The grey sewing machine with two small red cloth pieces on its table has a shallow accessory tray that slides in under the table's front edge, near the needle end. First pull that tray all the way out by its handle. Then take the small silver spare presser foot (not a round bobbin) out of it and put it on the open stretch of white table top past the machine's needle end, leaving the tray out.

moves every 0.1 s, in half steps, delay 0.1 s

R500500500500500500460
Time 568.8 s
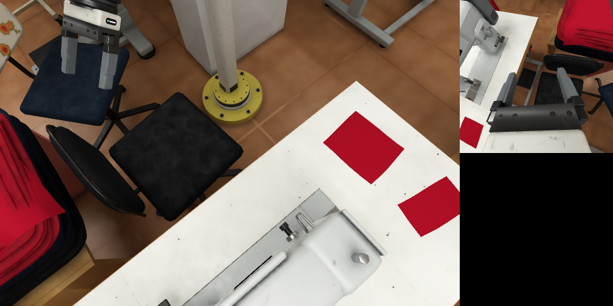C569 R438585314466561428412506547068

R508510503503496503460
R522524507507492505460
R545546512512482511478
R564566519517472520500
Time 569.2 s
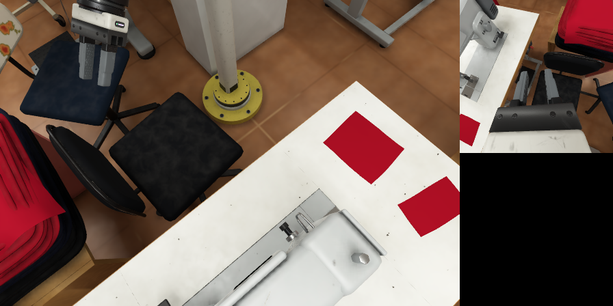C569 R441589315468562429410502543023

R576580524519462528500
R585586525522456534500
R587590525521448540500
R587590525519444544500
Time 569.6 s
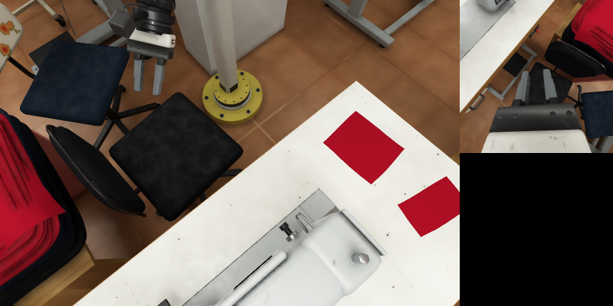C569 R458606320474566430404477514023

R587590525516440547500
R587588525515436548500
R587588525512434548500
R587588525508432549500
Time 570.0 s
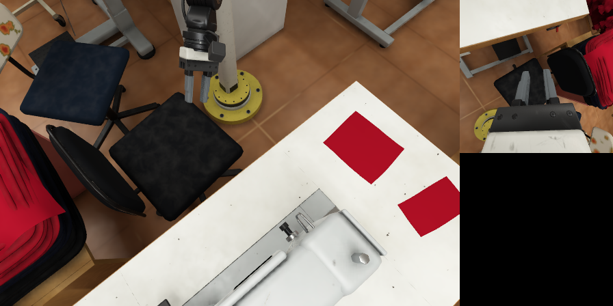C569 R476625325483567428421447469023

R589590526504432547500
R589588526502432546500
R589588524500434543500
R589588524496436541500
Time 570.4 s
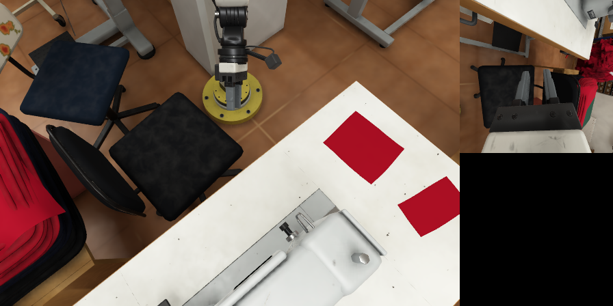C569 R495643331497565424467428439023

R589588526493438538500
R589586526490442535500
R585584525489448528500
R581580523490454522500
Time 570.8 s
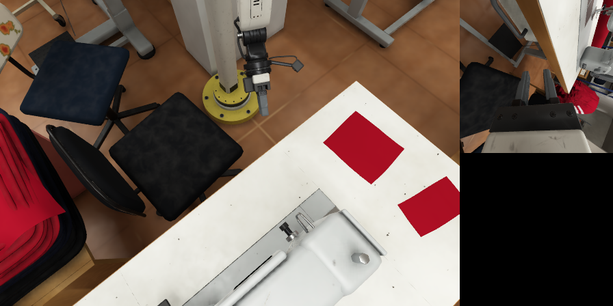C569 R514662336513562423515422439023

R567564519490464516500
R547546515492474509500
R526526509497486505500
R511512504
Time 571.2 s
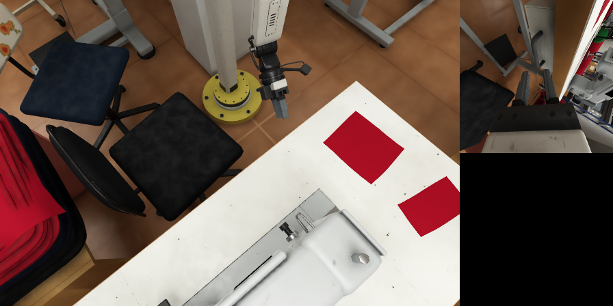C569 R526674340525559424537421451023

hold
R500500500
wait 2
R500502497
R503510482
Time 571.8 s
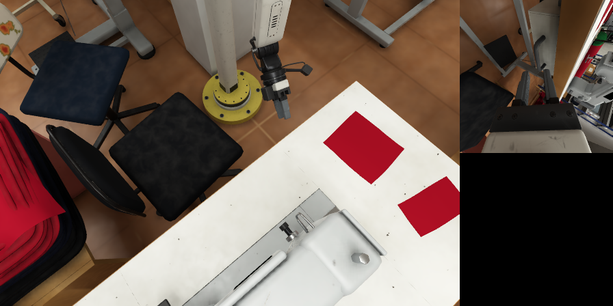C569 R527675340525560424538421451023

R506522464499498498500
R509530452
R509532452
R509526461
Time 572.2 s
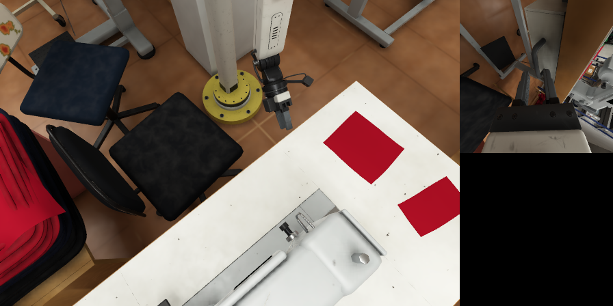C569 R528680332526559424538421452023

R506518474
R504510486
R502504496
hold
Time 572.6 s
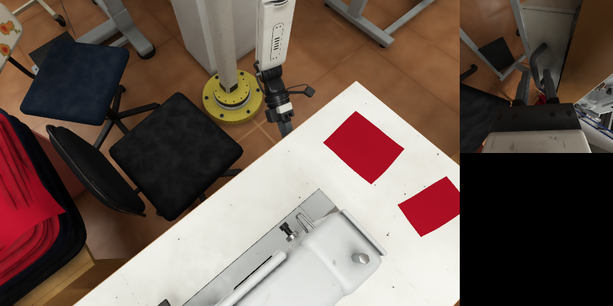C569 R529683327526559424537421452023

hold
R500500500500500500477
hold
hold
hold
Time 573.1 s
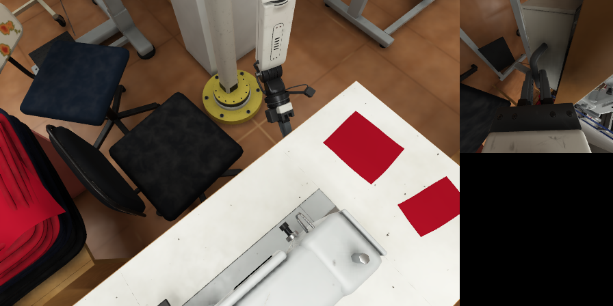C569 R529683327526559424537421451010

R497498505
R489500515
R478500530
R467500544501502502500
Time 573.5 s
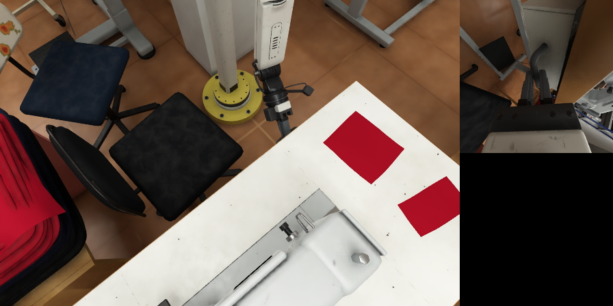C569 R528683329526559424537421452010

R458500555
R453500562
R451498566500500500500
R450498567
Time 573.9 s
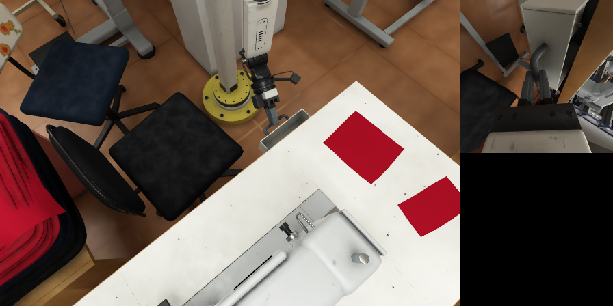C569 R519683341526560424538421451010

R451498566
R451498566
R451498566
R453498565
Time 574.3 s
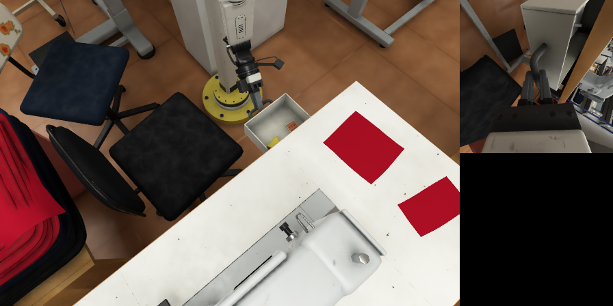C569 R508683354526559424538421451010

R457498558
R464498550
R473498539
R479498528
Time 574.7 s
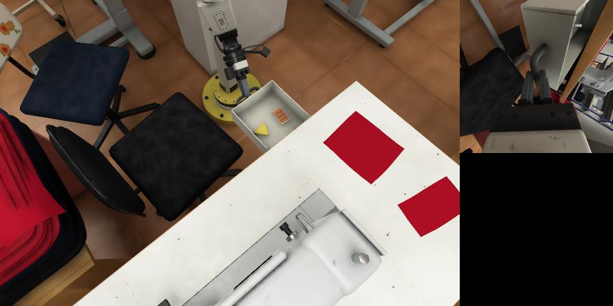C569 R500683366526560424538421451010

R487498519
hold
hold
R500498503
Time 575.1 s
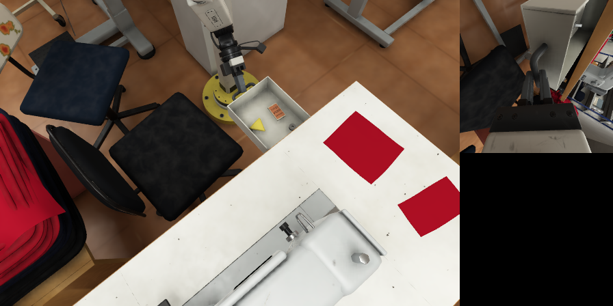C569 R498683368526560424538421451010

hold
R500498503500500500512
hold
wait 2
R498500501
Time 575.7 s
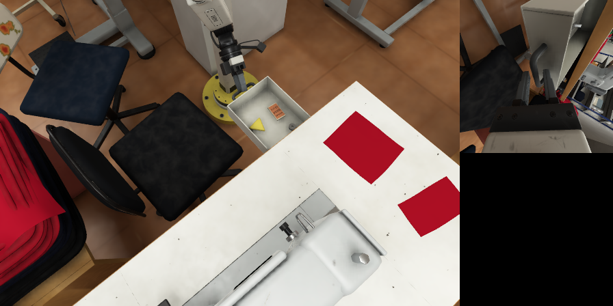C569 R498683369526559424538421451022

R489490509
R482474518502504499500
R483444514508516485500
R491422502515530466500
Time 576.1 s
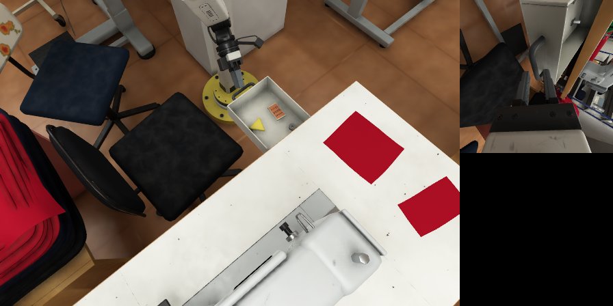C569 R495679371525560424535421449022

R506420479519536452500
R522432458518538445500
R536464440517540440500
R545496432519540439500
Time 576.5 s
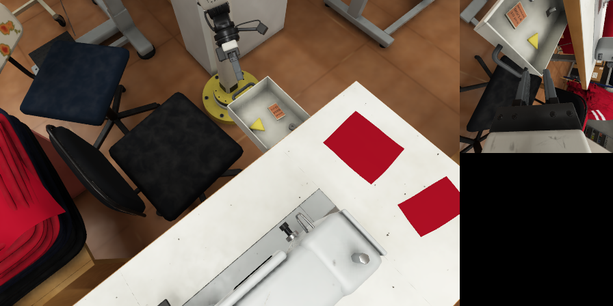C569 R497664366527561425492424435022

R549520429519540439500
R549528429520540438500
R549532429519538439500
R549532429517534443500
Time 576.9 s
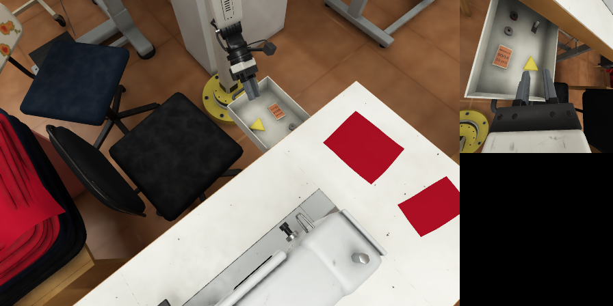C569 R508668351532558425444448436022

R543528439512526455500
R530520455505516472500
R516510476501508486500
R506504492
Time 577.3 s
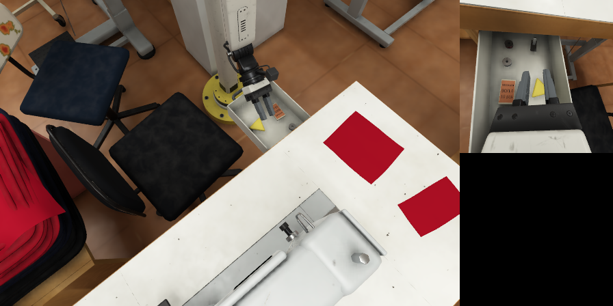C569 R516673339536554424422471444022

hold
R500500500
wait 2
R508506485502500499500
R518514469
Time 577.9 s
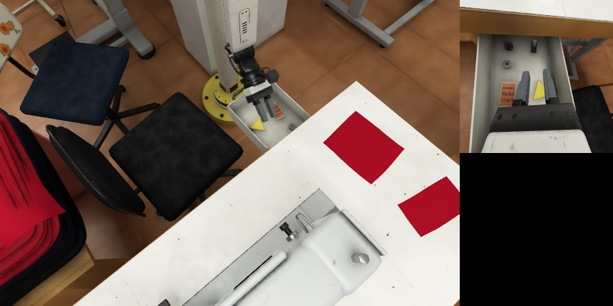C569 R516673339536554423422472444022

R526520454502502499500
R530524445503502497500
R533526443
R530528443503500497500
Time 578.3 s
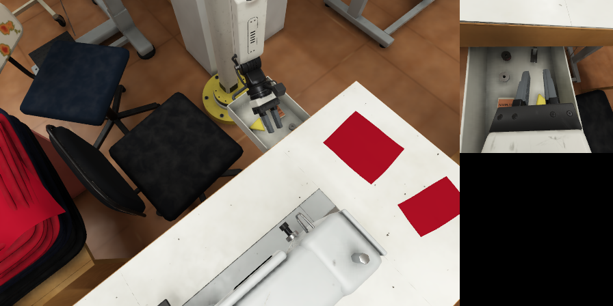C569 R521677330536554424421474445022

R528528447
R525526452
R520520465
R514514477
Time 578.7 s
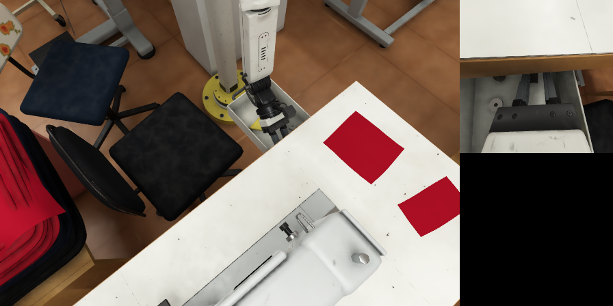C569 R527683318536555425421476444022

R506508489500502500500
hold
hold
R500500500500500500478
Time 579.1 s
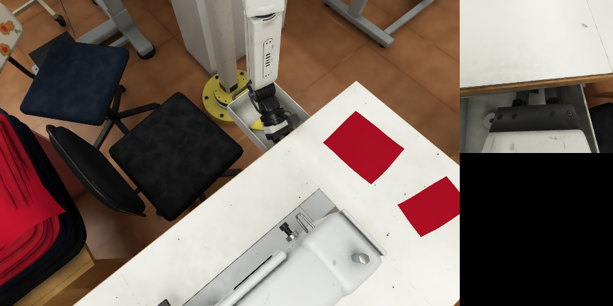C569 R529685315536555424420476445022

hold
hold
hold
hold
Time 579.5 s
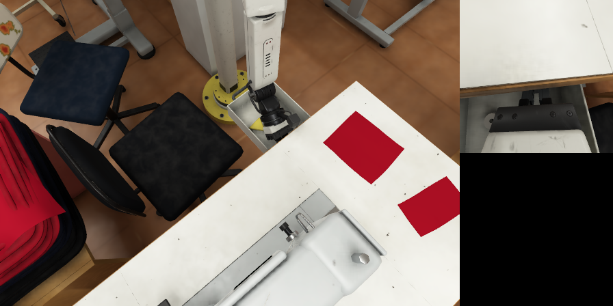C569 R529685315536555424420476445007

hold
R492490515
R484480530
R476472542506504500500
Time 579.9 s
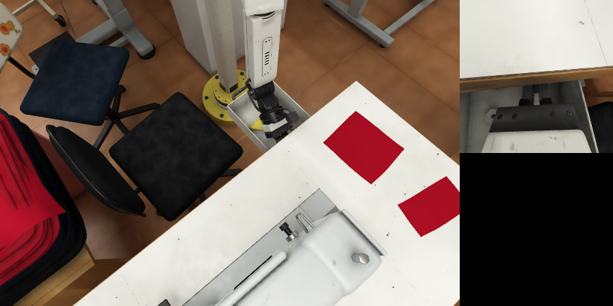C569 R528684317536555424420476445007

R470464547510510502500
R470434539513520502500
R480406523514528501500
R500394497510532499500
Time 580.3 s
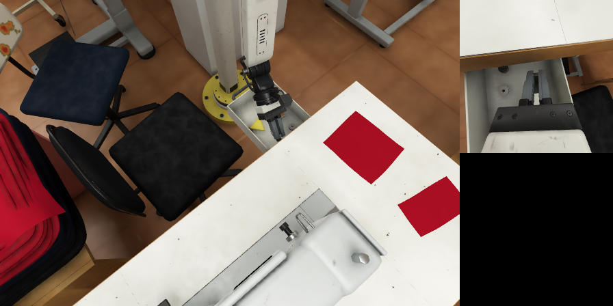C569 R522673326527560425415479452007

R520398475503534495500
R548422448499534490500
R571452429497532484500
R583478418493528480500
